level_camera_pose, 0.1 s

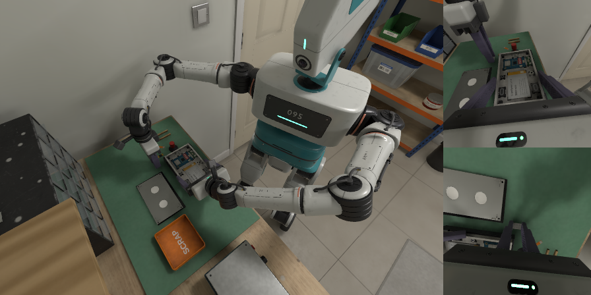R -272 739 479, 0 100 0, -61 0 79, 23. L -111 720 429, -50 56 66, 80 0 61, 116. Base. Camera 1648, 0 80 60, 100 0 0
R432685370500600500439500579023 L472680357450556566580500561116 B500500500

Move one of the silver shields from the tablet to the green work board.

R432687370500600500439500579000 L472683357450558565580500561106
